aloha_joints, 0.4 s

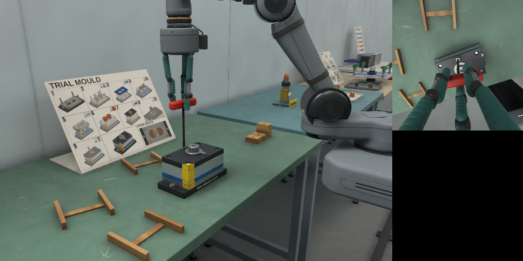R joints -34 2 23 65 -37 112 153, 509 284 220, 0 -2 -100, 39 -92 1, 29. Torso joints 697. Base. Camera -65 922 411, 60 -74 -30, -77 -63 -1
[-0.592, 0.029, 0.402, 1.143, -0.653, 1.957, 2.667, 0.23, 0.697, 0.000, 0.000, 0.000]

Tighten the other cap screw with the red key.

[-0.576, 0.014, 0.412, 1.063, -0.698, 2.052, 2.596, 0.16, 0.697, 0.000, 0.000, 0.000]
